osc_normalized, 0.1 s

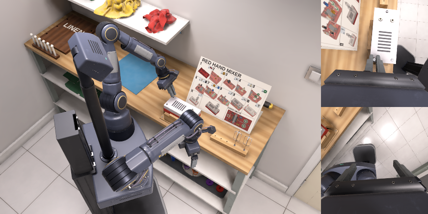R 296 -241 346, 0 0 -100, -1 -100 0, 110. L 394 241 150, 27 -35 -90, -80 -60 0, 8. Base. Camera 17 -838 1484, 17 60 -79, 95 -30 -2

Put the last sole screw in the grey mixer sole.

[0.000, 0.000, 0.000, 0.000, 0.000, 0.000, -1.00, 0.002, -0.003, -0.005, 0.000, 0.000, 0.000, 1.00, 0.000, 0.000, 0.000]
